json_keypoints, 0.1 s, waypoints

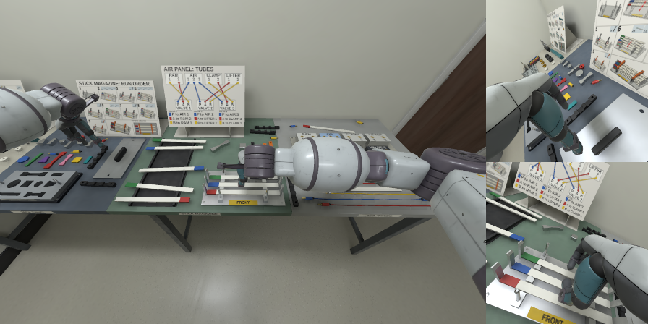R 597 7 905, 0 16 -99, 100 -5 -1, 14, tips 24 34 134, 26 80 135, 8 55 83. L 758 704 949, 0 -2 -100, -21 -98 2, 57, tips 21 8 154, 23 -85 154, 9 -55 93. Base. Head 0 48. Camera 196 0 1437, 67 0 -74, 0 -100 0
{"right": {"points": [597.0, -11.9, 1023.9, 580.2, 8.0, 905.6, 613.7, 6.3, 905.3], "thumb": [24.2, 33.8, 134.3], "index": [26.1, 80.0, 134.6], "middle": [8.4, 55.3, 82.6]}, "left": {"points": [758.4, 706.4, 1069.1, 749.5, 666.7, 949.8, 766.0, 742.0, 948.4], "thumb": [21.5, 7.6, 153.6], "index": [22.6, -85.2, 154.2], "middle": [8.7, -54.6, 92.5]}, "base": [0.0, 0.0, 0.000], "head": [-0.001, 0.836]}

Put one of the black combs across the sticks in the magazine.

{"right": {"points": [605.2, -65.5, 1069.5, 589.3, -45.8, 951.2, 619.8, -47.4, 950.8], "thumb": [24.1, 35.7, 133.6], "index": [26.1, 79.9, 134.7], "middle": [8.4, 54.5, 92.0]}, "left": {"points": [794.4, 753.0, 1034.6, 794.4, 718.0, 914.6, 793.7, 787.7, 914.5], "thumb": [21.5, 0.3, 153.5], "index": [22.7, -82.4, 154.5], "middle": [8.7, -54.6, 92.6]}, "base": [0.4, -0.7, 0.001], "head": [0.000, 0.835]}
